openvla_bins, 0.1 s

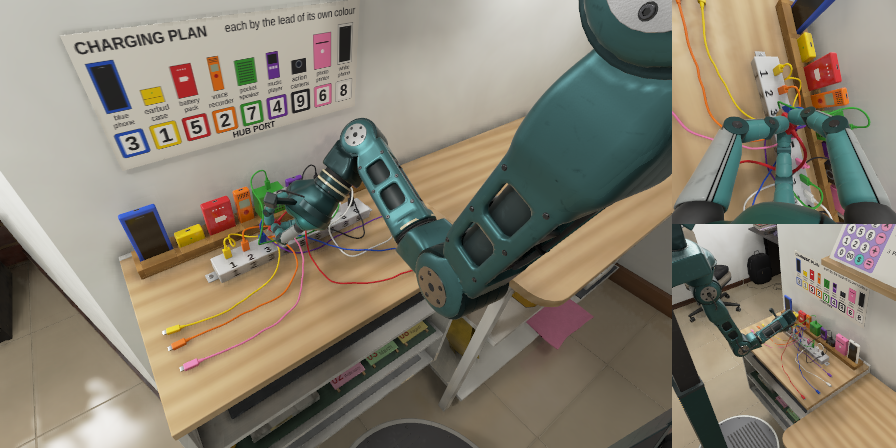R -118 5 698, -67 35 66, 14 -81 57, 4, tips 0 -2 146, 12 7 152, -13 7 151. Base. Camera 592, 1 -74 -67

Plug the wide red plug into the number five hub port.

135 126 135 145 131 115 31 128 134 124 130 125 130 126 125 130 128 128 128
